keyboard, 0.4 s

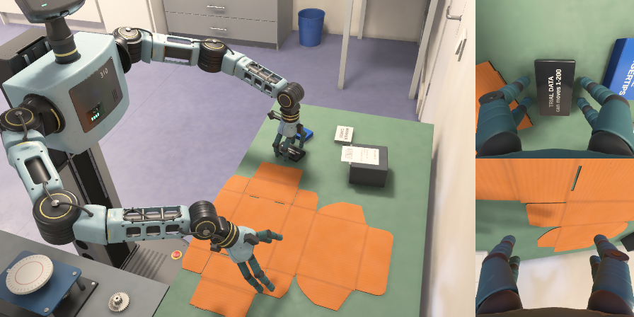R 17 880 617, 65 76 0, 22 -19 96, 112, tips 19 -66 131, 19 66 131, -19 66 131, -19 -66 131. L 117 952 1133, 0 100 0, 67 0 74, 72, tips 19 44 131, 19 -44 131, -19 -44 131, -19 44 131. Base. Camera 1770, -4 65 75, 100 7 0

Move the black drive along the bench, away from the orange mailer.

L> a1 r1
